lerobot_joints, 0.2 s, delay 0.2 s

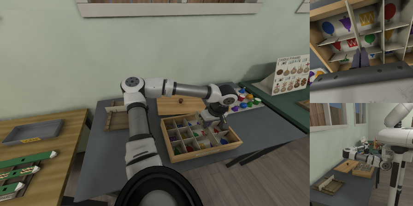R joints -24 100 87 119 81 88 69, 588 -246 99, 2 0 -100, -28 96 0, 2. Torso joints 627. Base. Camera 252 6 582, 71 5 -70, 8 -100 0
{"j1.pos": -24.4, "j2.pos": 99.9, "j3.pos": 87.2, "j4.pos": 119.0, "j5.pos": 81.3, "j6.pos": 88.0, "j7.pos": 69.3, "grip.pos": 2, "t1.pos": 626.9, "forward.pos": 0.0, "left.pos": 0.0, "turn_left.pos": 0.0}

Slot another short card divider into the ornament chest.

{"j1.pos": -24.0, "j2.pos": 97.3, "j3.pos": 91.9, "j4.pos": 119.4, "j5.pos": 85.5, "j6.pos": 85.3, "j7.pos": 68.9, "grip.pos": 0, "t1.pos": 626.9, "forward.pos": -0.2, "left.pos": -0.1, "turn_left.pos": 0.0}
